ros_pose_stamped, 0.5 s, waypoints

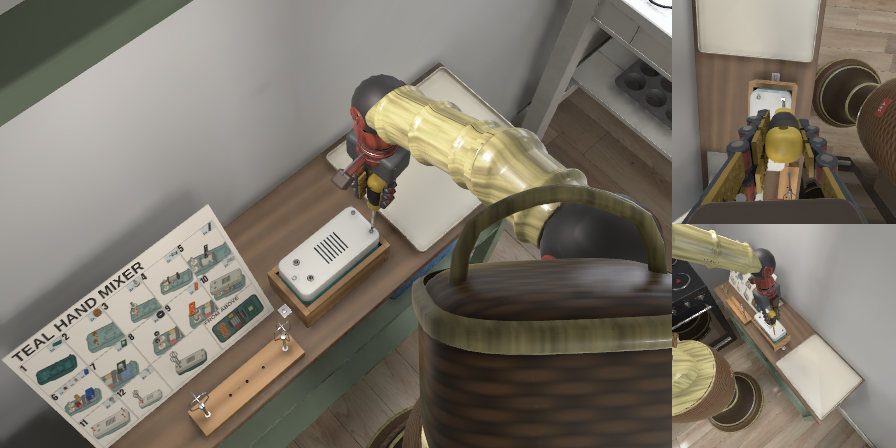R 480 93 310, 2 -2 -100, -87 -50 -1, 30. Base. Camera -38 339 1439, 39 -13 -91, -33 -94 -1
pose: {position: {x: 0.4798, y: 0.0929, z: 0.3096}, orientation: {x: 0.865, y: -0.502, z: 0.013, w: 0.004}}
gripper: {position: 0.0303}
base: {forward: 0.0000, left: 0.0000, turn_left: 0.000}

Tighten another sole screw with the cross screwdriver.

pose: {position: {x: 0.4795, y: 0.0909, z: 0.3100}, orientation: {x: 0.999, y: 0.038, z: 0.018, w: 0.002}}
gripper: {position: 0.0212}
base: {forward: -0.0001, left: -0.0001, turn_left: 0.000}
